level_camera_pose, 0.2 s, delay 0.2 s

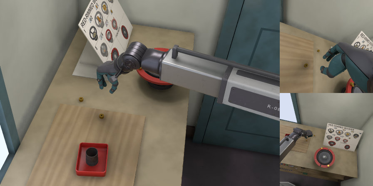R -58 917 967, 2 100 1, -77 1 64, 26, tips 15 27 122, 24 68 123, 6 68 123, -9 32 78, -18 32 70. Base. Camera 1059, 5 70 72, 100 -7 0
R485729492502600501423501564026t500500500i500500500m500500500r500500500l500500500 B500500500

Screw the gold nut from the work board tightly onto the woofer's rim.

R481744484501600500409501540026r500500499l501501500
